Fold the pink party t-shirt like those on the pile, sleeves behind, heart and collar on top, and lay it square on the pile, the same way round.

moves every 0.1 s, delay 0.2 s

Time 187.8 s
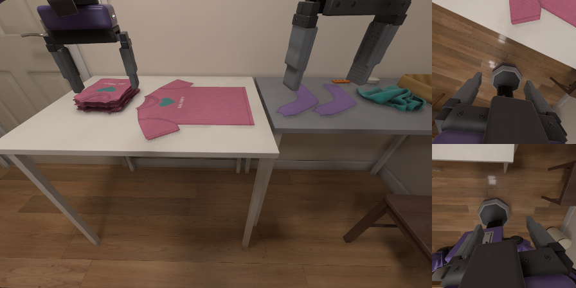C539 R539527314500600500598500518094e590516264 L447538338500600500598500518094e435519263 E489539

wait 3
Re503499503 Le499495498
hold
R500501500e508498506 Le497488495
Re509497506 L500501500e497486494
Re510496508 Le496483493
Re511496508 Le496482493
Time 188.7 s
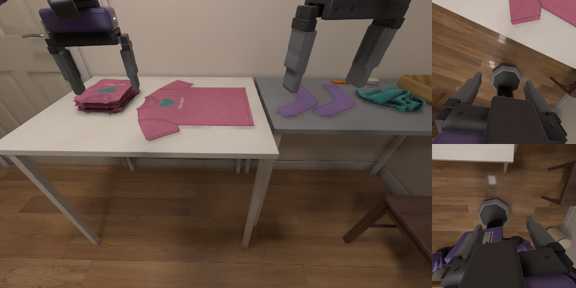C539 R539528314500600500598500518094e591517265 L447539338500600500598500518094e435519263 E489539

Re511495509 Le496480493
Re512494509 Le496478493
Re512493509 Le496477493
Re513493510 Le495476493
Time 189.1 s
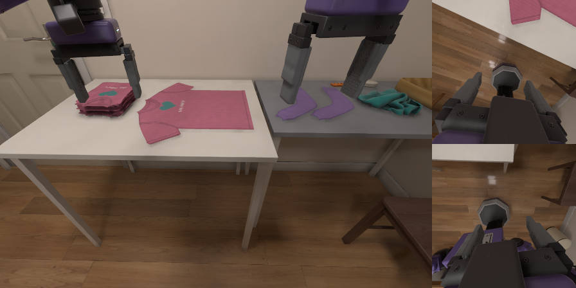C539 R539532314500600500598500518094e595520268 L447544338500600500598500518094e434517261 E489539

Re513492510 Le495474493
Re513492510 Le495473494
Re513491510 Le495472494
Re513490510 Le496472495
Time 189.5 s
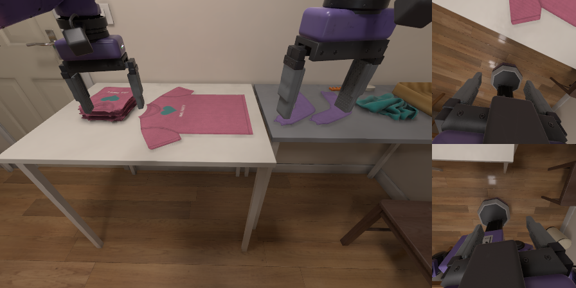C539 R539539314500600500598500518094e599524271 L447550338500600500598500518094e432516258 E489539

Re512490509 Le496471496
Re512489509 Le496471497
Re511489508 Le496471498
Re511488508 Le496472498
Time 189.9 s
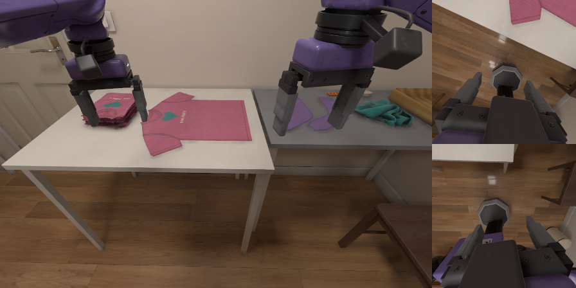C539 R539547314500600500598500518094e603529274 L447559338500600500598500518094e431515257 E489539

Re510488507 Le497472499
Re510488506 Le497472500
Re509488506 Le497472500
Re509487505 Le497473501
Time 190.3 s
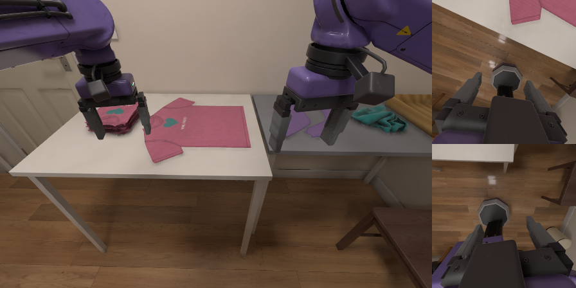C539 R539556314500600500598500518094e606535276 L447568338500600500598500518094e430515256 E489539

Re508487505 Le497474502
Re508487505 Le498474502
Re507487505 Le498474503
Re507487504 Le498474504
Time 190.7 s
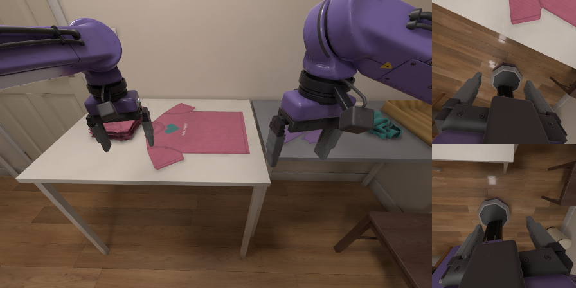C539 R539565314500600500598500518094e609540278 L447577338500600500598500518094e429515257 E489539

Re507486504 Le498475504
Re506486503 Le499475505
Re506486503 Le499475505
Re506486503 Le499476506
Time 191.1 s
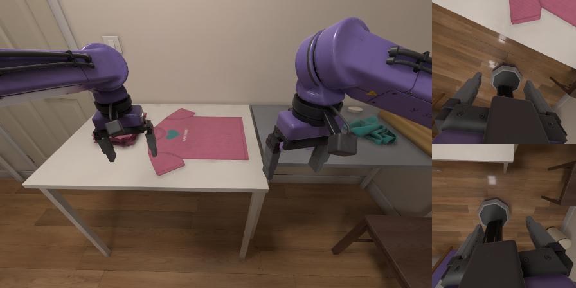C539 R539574314500600500598500518094e612544280 L447586338500600500598500518094e428516258 E489539

Re506486503 Le499476506
Re505485503 Le499476507
Re505485502 Le500476507
Re505485502 Le500477508
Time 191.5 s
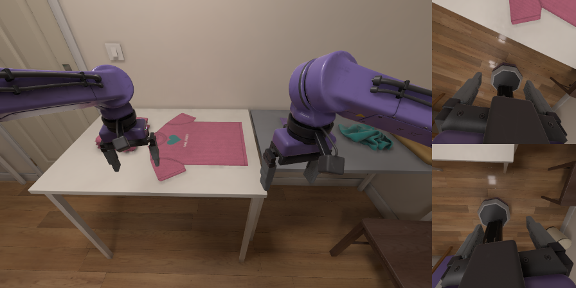C539 R539583314500600500598500518094e614549281 L447595338500600500598500518094e428517260 E489539

Re504485502 Le500478508
Re504486502 Le500480507
Re503488501 Le500483506
R500499500e502489501 L500499500e500486505
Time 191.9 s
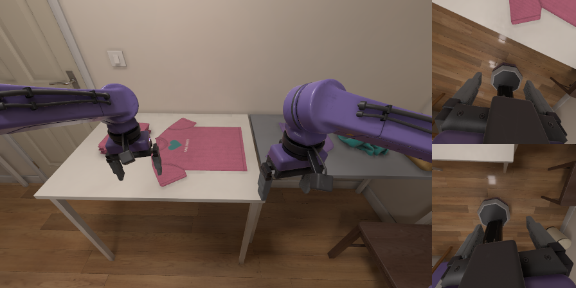C539 R539592314500600500598500518094e615553281 L447604338500600500598500518094e428519262 E489539

Re502491501 Le500488505
Re502492501 Le500489504
Re502493501 Le500490504
hold
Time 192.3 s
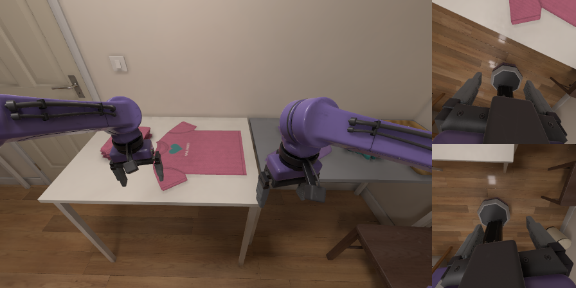C539 R539599314500600500598500518094e616556282 L447610338500600500598500518094e428521264 E489539

Re501494500 L500499500e500494502
R500499499 Le500495501
hold
hold
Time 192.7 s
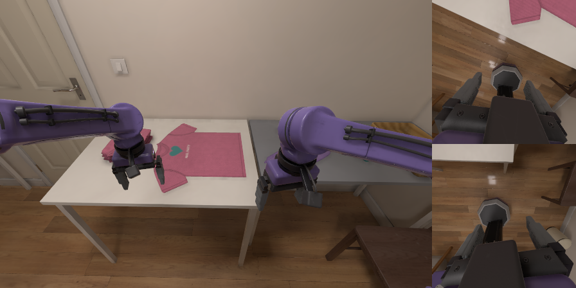C539 R539602314500600500598500518094e616557282 L447614338500600500598500518094e428521265 E489539

hold
hold
B501500502
B503500508
B506500519
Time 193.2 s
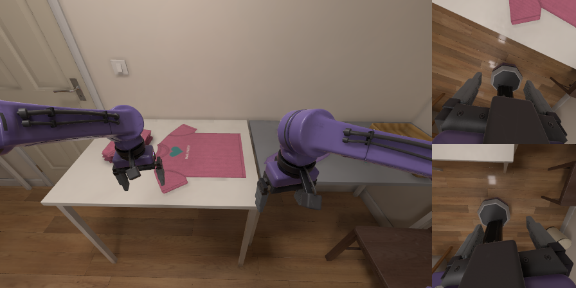C539 R539603314500600500598500518094e617557282 L447615338500600500598500518094e428522266 E489539

R498500501 B509500532
L497501501 B513501543
B516501553
B518501560
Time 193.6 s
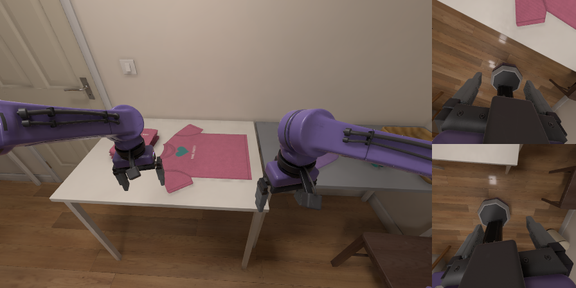C539 R539603314500600500598500518094e616557282 L446614338500600500598500518094e427522266 E489539

B520501567
R499499500 L499499499 B523502573
B524502578
L498500500 B525502579
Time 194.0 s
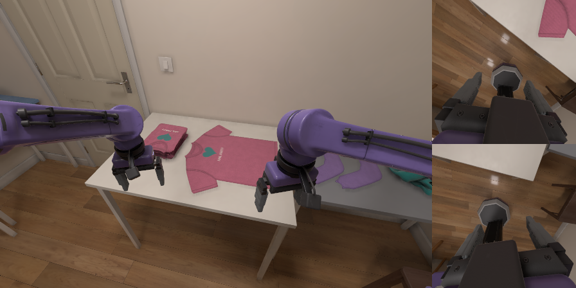C539 R539603314500600500598500518094e616557282 L446615338500600500598500518094e428522266 E489539

B525502579
B524502578
B523502576
B522502571
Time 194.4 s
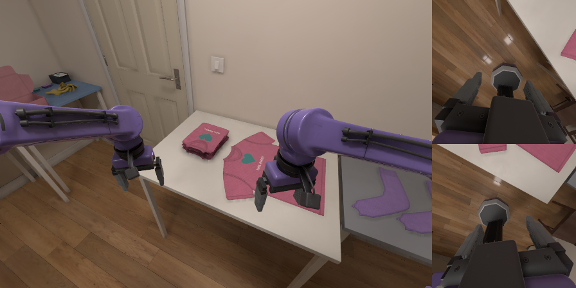C539 R539603314500600500598500518094e616557282 L446614338500600500598500518094e428522265 E489539

B520501564
B517501556
R501500499 B515501548
B512501538
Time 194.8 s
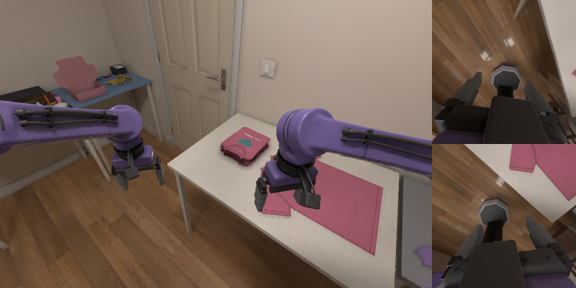C539 R539603314500600500598500518094e616557282 L446615338500600500598500518094e428522265 E489539

L501499499 B508501526
L502499500 B504501515
R502499498 L503499499 B504500505
L503499499 B511500500
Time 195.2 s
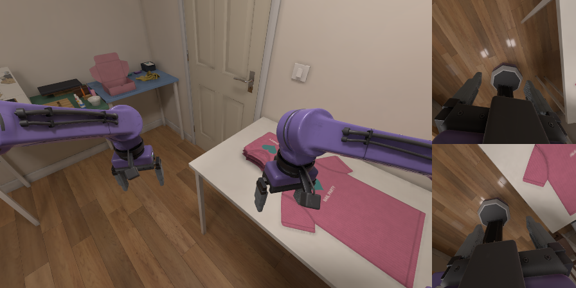C539 R539603314500600500598500518094e617557282 L446615338500600500598500518094e428522265 E489539

R502500500 B525500499
B539500499
B550500498
B557500498
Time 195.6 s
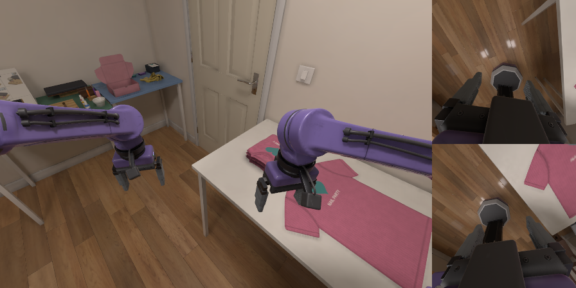C539 R539602314500600501598500518094e616557284 L446614339500600501598500518094e427522268 E489539

B562500498
B563500498
B560500498
B554500499
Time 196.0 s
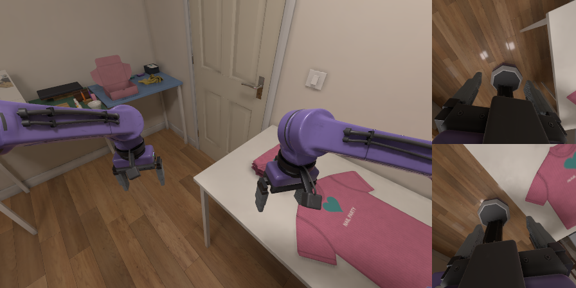C539 R539603314500600500598500518094e617557282 L447615338500600500598500518094e428522265 E489539

B545500499
B533500500
B518500500
B506500499
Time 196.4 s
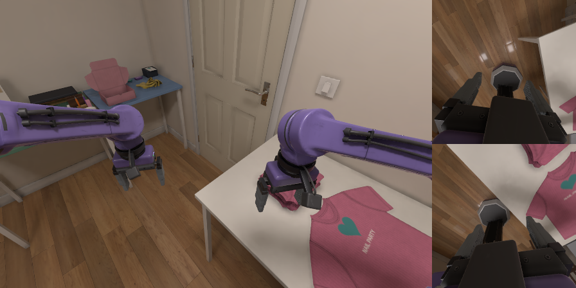C539 R539603313500600500598500518094e617557281 L447615338500600499598500518094e428521264 E489539

B501500495
B502500488
B504500478
B506500469
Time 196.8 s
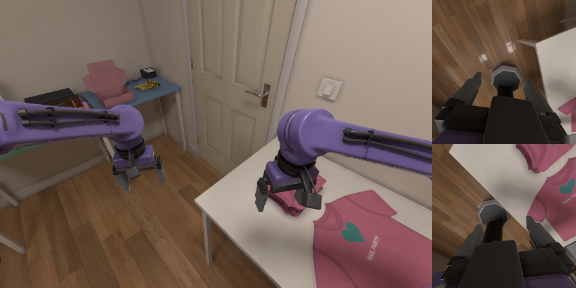C539 R539603314500600500598500518094e616557282 L447614338500600500598500518094e428522266 E489539

L501501503 B507500461
B508500454
B510500447
R501499498 B511499441
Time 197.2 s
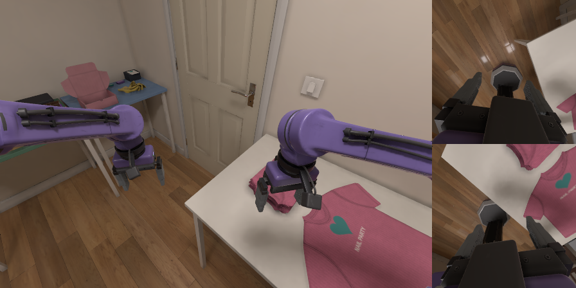C539 R539603314500600500598500518094e617557281 L447615338500600500598500518094e428522265 E489539

B512499434
L501501501 B513499429
R501500500 B514499425
B515499421
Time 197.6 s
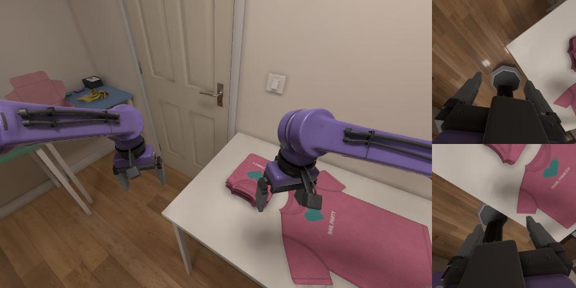C539 R539603314500600500598500518094e617557282 L447614338500600500598500518094e428522266 E489539

R501500499 L501499500 B516499418
B516499415
B516499414
B516499413
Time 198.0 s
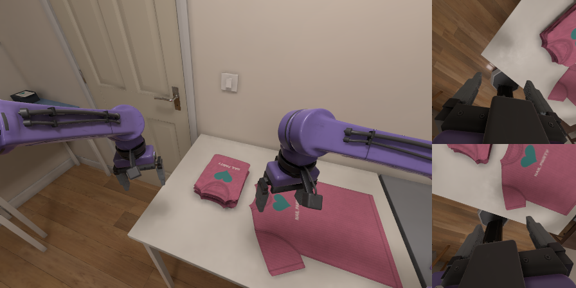C539 R539603314500600500598500518094e617557282 L447614338500600500598500518094e428522266 E489539

B516499413
B515499414
B515499417
L500500499 B515499420
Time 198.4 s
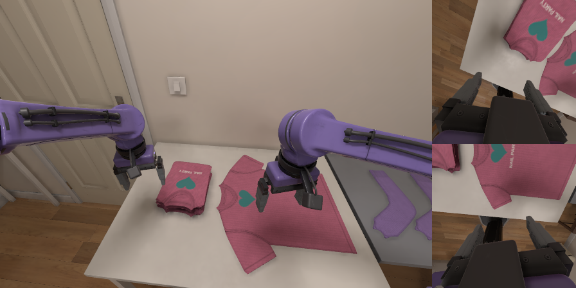C539 R540603313500600500598500518094e617557282 L447614339500600500598500518094e428522266 E489539

B515499423
B514499427
B513499432
B511499438
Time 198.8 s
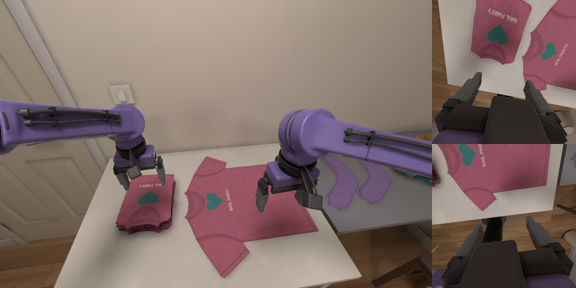C539 R540603314500600500598500518094e617557282 L447614339500600500598500518094e428522266 E489539

B510499445
B509499452
L499500499 B508499459
B506499467
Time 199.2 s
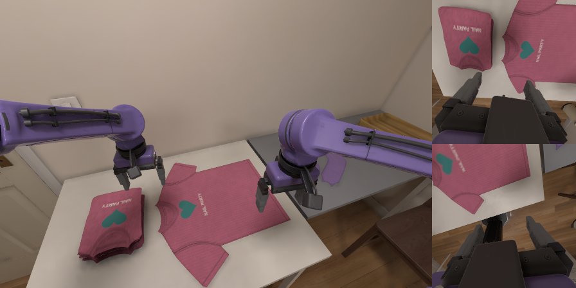C539 R539603313500600500598500518094e617557282 L447614338500600500598500518094e428522266 E489539

R499500500 B505499476
L499499499 B503499484
R498499500 L498499499 B502500492
hold
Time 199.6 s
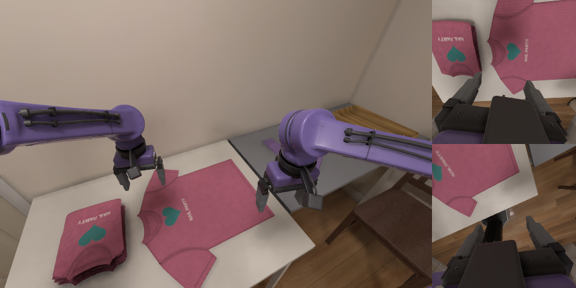C539 R539603313500600500598500518094e617557281 L447615338500600500598500518094e428522266 E489539

hold
hold
hold
hold
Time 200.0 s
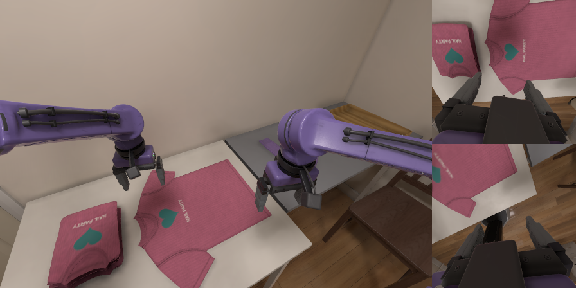C539 R539603314500600500598500518094e616557282 L447614338500600500598500518094e428522266 E489539

E502503
E512521
E527550
E541577
